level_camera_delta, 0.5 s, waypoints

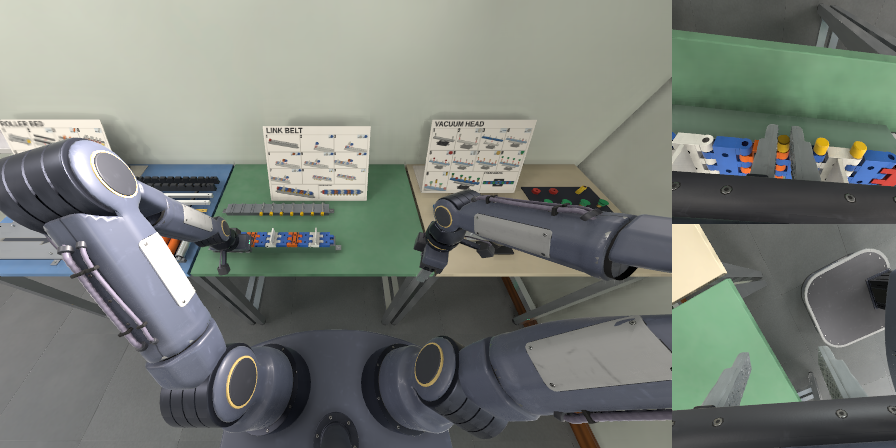R 233 549 275, 0 100 0, -37 0 -93, 67. L -318 679 400, -1 95 33, -100 0 -2, 12. Base. Head 0 53. Camera 740, 0 80 60, 100 0 0

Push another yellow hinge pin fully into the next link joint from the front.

R500500500 L500499501501501500514 B500500500 E501499
